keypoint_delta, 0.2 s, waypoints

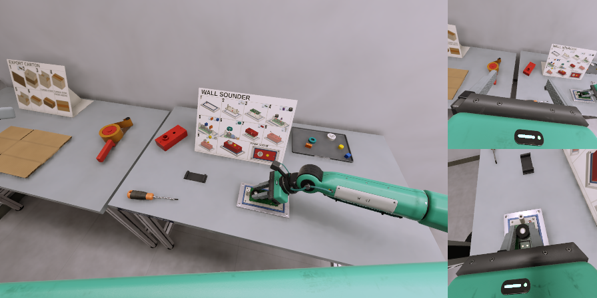R 125 631 332, -68 71 15, 21 0 98, 28. L -471 210 291, 21 50 84, 97 2 -26, 110. Base. Head -2 49. Camera 684, 0 75 66, 100 0 0

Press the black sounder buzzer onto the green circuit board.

R500502500506500528494500472 L500500500 B500500500 E500500
